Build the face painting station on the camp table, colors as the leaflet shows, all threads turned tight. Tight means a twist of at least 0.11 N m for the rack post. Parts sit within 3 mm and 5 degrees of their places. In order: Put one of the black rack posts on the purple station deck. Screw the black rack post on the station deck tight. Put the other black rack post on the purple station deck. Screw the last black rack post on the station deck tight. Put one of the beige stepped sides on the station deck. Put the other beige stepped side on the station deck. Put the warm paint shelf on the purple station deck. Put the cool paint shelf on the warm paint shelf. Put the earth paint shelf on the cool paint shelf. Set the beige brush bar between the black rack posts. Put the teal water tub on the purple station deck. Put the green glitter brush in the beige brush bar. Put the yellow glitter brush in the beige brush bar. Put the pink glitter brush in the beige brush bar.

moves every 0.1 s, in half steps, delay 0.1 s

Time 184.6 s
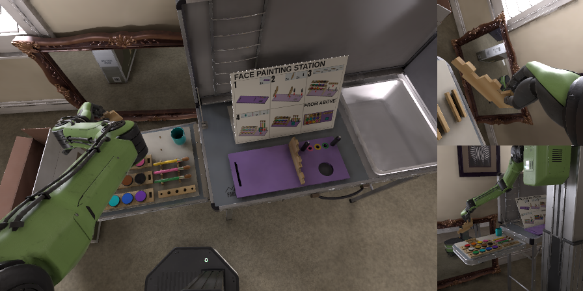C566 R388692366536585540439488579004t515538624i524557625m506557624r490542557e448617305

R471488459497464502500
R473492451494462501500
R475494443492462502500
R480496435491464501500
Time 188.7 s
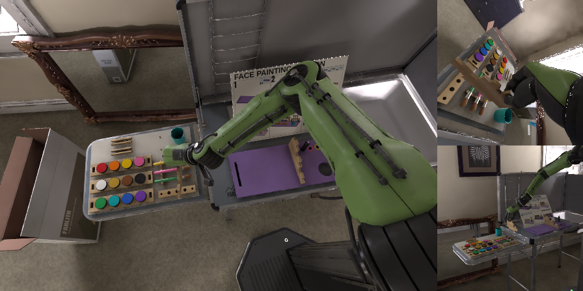C566 R466689325492591540400494493004t515538624i524557625m506557624r490543556e549600330

B434498522
B438499521
B441499519
B446499519
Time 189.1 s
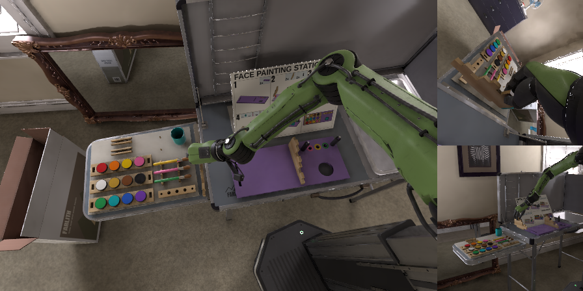C566 R485689326490591539401494487004t515538624i524557625m506557624r490543556e567600337

R500500500 B451499518
B456499515
B461499513
B467499510
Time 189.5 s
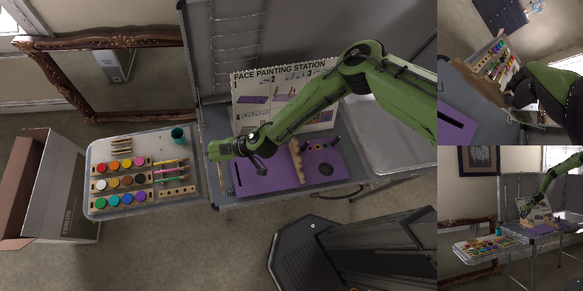C566 R499689328488591539402494482004t515538624i524557625m506557624r490543556e580600343

B473500508
B480500506
B486500505
B492500504
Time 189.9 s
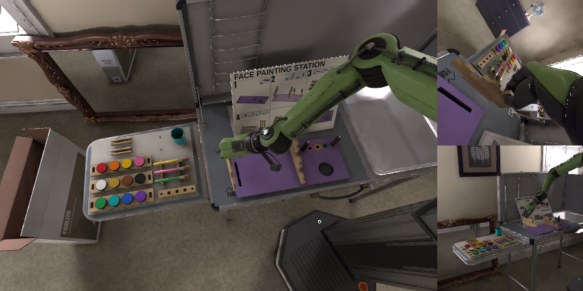C566 R507689331487591538402494479004t515538624i524557625m506557624r490543556e588600347

hold
hold
hold
hold
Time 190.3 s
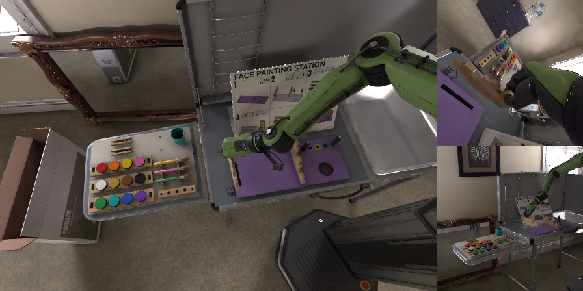C566 R509689331487591538402494479004t515538624i524557625m506557624r490543556e589600348

hold
hold
R509508499497500499500
R519520500496502498500
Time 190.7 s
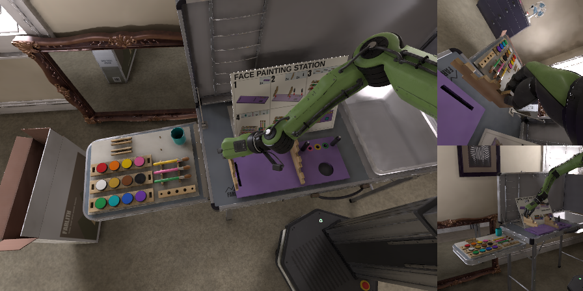C566 R508689330486591538402494479004t515538624i524557625m506557624r490543556e589600348

R527534502493504497500
R529540501492504495500
R524538502
R513530499
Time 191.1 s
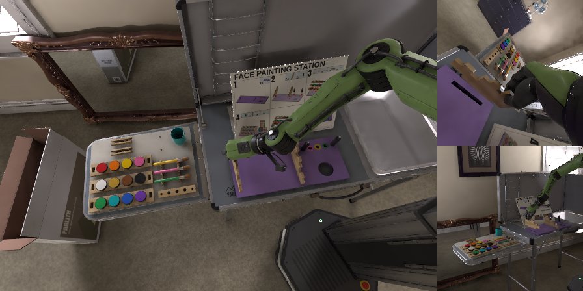C566 R513695331490593535402496481004t515538624i524557625m506557624r490543556e593605347

R504518500
R500510500
hold
hold
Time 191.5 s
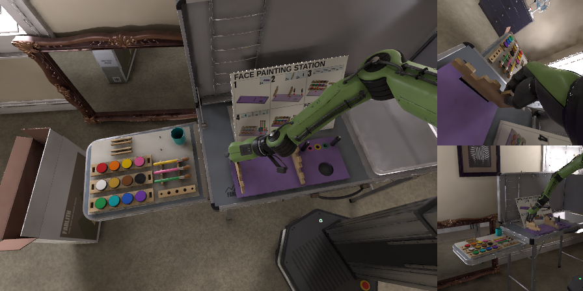C566 R515699331491594534402497481004t515538624i524557625m506557624r490543556e596609345

hold
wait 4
R503500501
hold
Rt503520492i497488495m500492497
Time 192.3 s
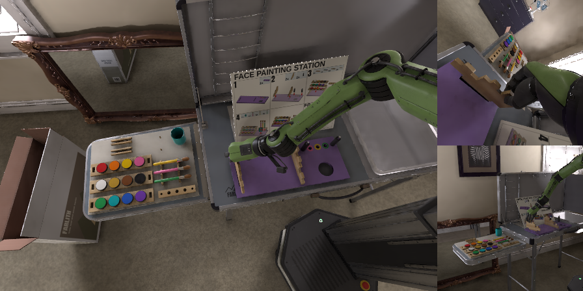C566 R515700331491594534402497481004t515538624i524557625m506557624r490543556e596610345

R502498499
hold
hold
R499502498
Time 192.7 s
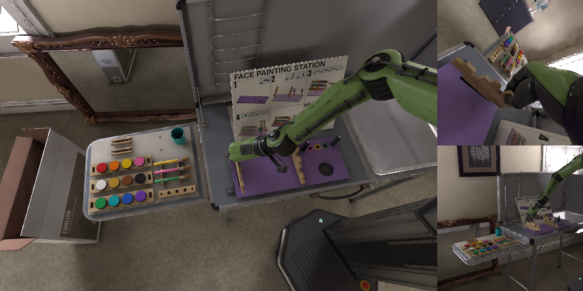C566 R515700331491594534402497481004t515538624i523557625m507557625r490543556e596609345

hold
R500504500500502500500
R500502500
hold
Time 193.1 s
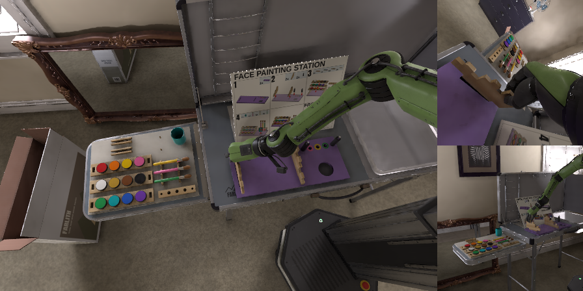C566 R515700331491594534402497481004t515538624i523557625m507557625r490543556e596610344

hold
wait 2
R499500498500498500500
R499502498
R500506500
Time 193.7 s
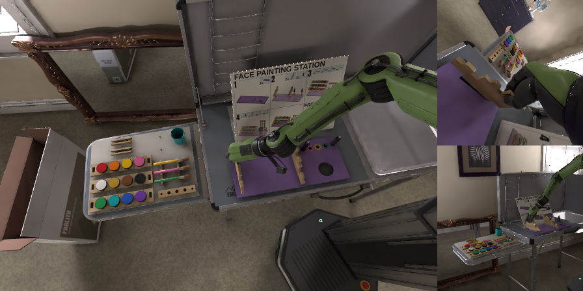C566 R515700331490593534402497481004t515538624i523557625m507557625r490543556e597611344

R500508500
R500508500
R500508500
R500510500
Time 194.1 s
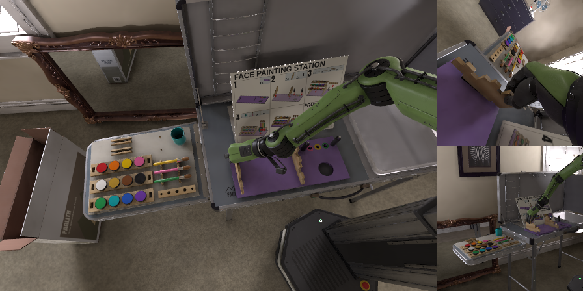C566 R515702331491593534402497481004t515538624i523557625m507557625r490543556e597613343

R501510497
R501510495
R501508495
R501506495
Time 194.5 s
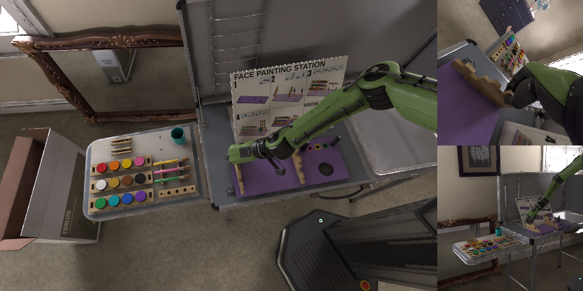C566 R515704330490594534402497481004t515538624i523557625m507557625r490543556e598615342

R501504497t503519493i499489496m499491496
hold
hold
R500500500
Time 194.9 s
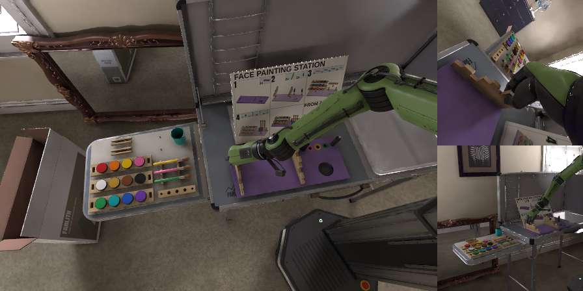C566 R515704330491593534402497481004t515538624i524556625m507557625r490543556e598616341

hold
hold
hold
R500500500
hold
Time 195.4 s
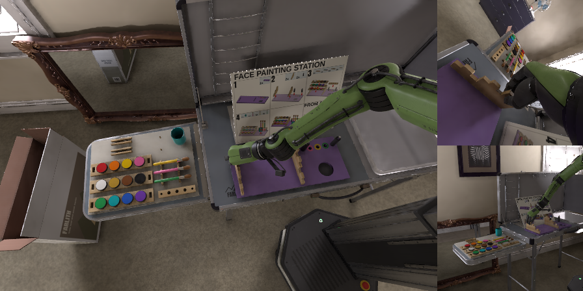C566 R515704330491593534402497481004t515538624i524556625m507557625r490543556e598616341

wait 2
Rt503519493m499492496
Rt502509497i499495498m499496498
Rt500499500i500501500m500501500
Rt500498500i500502500m500502500
Rt500497500i500503500m500503500
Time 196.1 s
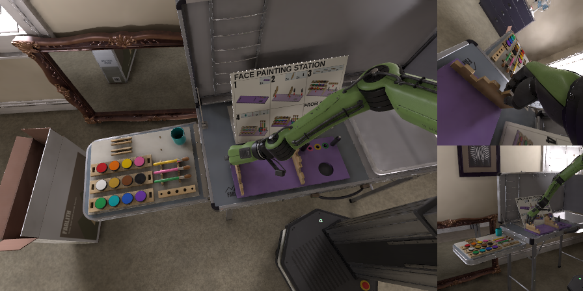C566 R515704330491593534402497481007t515536624i524558625m507558625r490543556e598616341

Rt500497500i500504500m500504500
Rt500494500i500505500m500505500r500499503
Rr500498506
Rm499502500r500497507
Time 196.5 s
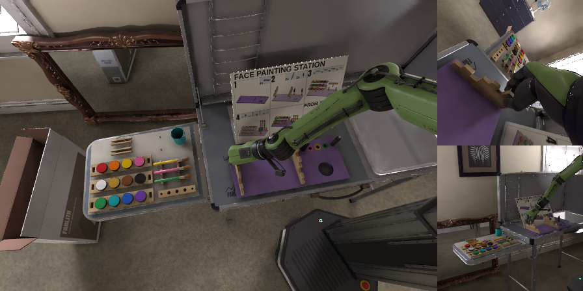C566 R515704330491593534402497481016t515532624i524562625m507563625r490543557e598616341

Rr500498506
Rr500499504
R500496500
R500490500r500500502
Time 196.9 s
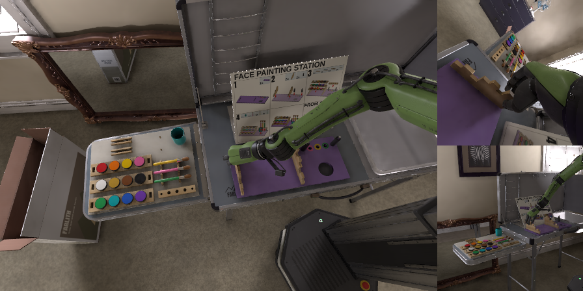C566 R515704330491593534402497481019t515529624i524564625m506564625r490540565e598616341

R501474502
R501454502
R499448503498508501500
R501458502494516501500
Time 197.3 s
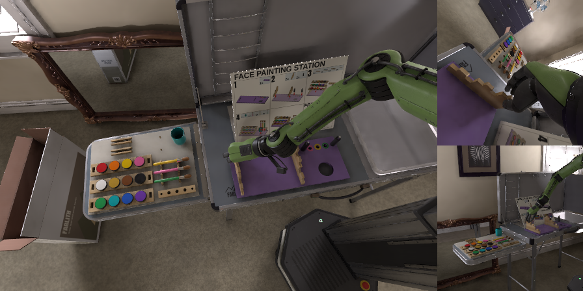C566 R514697330490593534402497481019t515529624i524564625m506564625r490540566e596609345

R502472503490526503500
R501484506489532504500
R501490509488536507500
R500492512488536507500
